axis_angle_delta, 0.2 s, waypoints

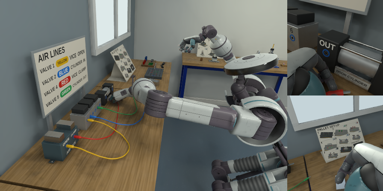R 553 -473 332, 32 52 -79, 86 -52 1, 8, tips 24 38 133, 26 78 135, 9 55 93. L 965 -83 0, 49 -40 -78, -62 -78 1, 0, tips 24 -41 133, 28 -68 135, 9 -56 79. Base. Camera 423 1130 657, 24 -88 -41, -96 -28 5

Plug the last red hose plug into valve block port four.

right position: 0.1 0.1 0.0; thumb: 0.0 0.0 0.0; index: 0.0 0.0 0.0; middle: -0.1 0.0 0.0
left position: 0.0 0.0 0.4; rotation: -0.05 -0.26 -0.96 0.4; gripper: 0.0; thumb: 0.3 -2.0 -1.1; index: 0.4 1.9 -1.2; middle: 0.0 0.0 0.0
base: 0.0 0.0 0.0
